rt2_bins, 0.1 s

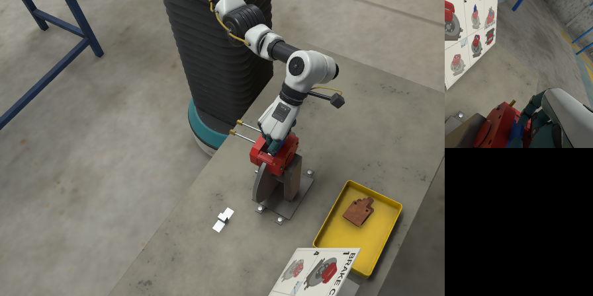R 565 -548 1028, -9 -3 -100, -7 -100 4, 6, tips 18 31 107, 19 61 109, 6 45 63, -10 43 56, -22 42 51. Base. Camera 853 -1030 1950, -38 37 -85, 82 55 -13

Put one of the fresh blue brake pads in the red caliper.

0 128 128 128 128 128 128 255 127 121 131 127 136 133 128 128 128 128 128 128 128 128 128 128 128 128
